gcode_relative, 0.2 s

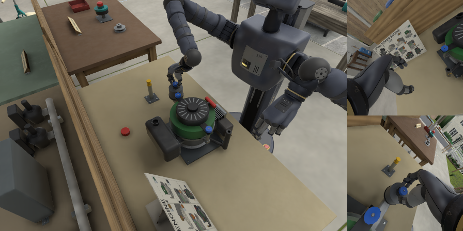R 449 -197 941, 0 0 -100, 2 -100 0, 33, tips 15 22 125, 24 70 125, 6 71 125, -10 40 62, -22 40 56. L 461 300 1072, -1 0 -100, -100 1 1, 63, tips 15 -8 124, 24 -85 125, 6 -85 125, -10 -40 66, -21 -39 60. Base. Camera 932 450 1639, -37 -53 -76, -78 62 -4

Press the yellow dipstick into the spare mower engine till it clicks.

T1 G91 G1 X0.3 Y-0.1 Z0.8 A0.0 B0.1 C20.4 S32.8
T1 M100 (ring) 0.1 -0.3 1.5
T1 M100 (little) -0.4 0.2 1.0
